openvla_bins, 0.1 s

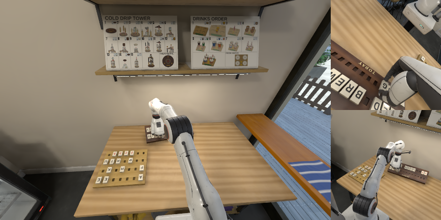R -45 208 990, -9 53 84, 23 83 -50, 18, tips 21 40 176, 21 94 177, 9 64 89, -14 61 79, -31 60 72. Base. Camera 805, 0 -82 -57

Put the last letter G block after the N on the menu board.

128 129 129 128 128 128 6 128 128 128 128 128 128 128 128 128 128 128 128 128 128 128 128 128 128
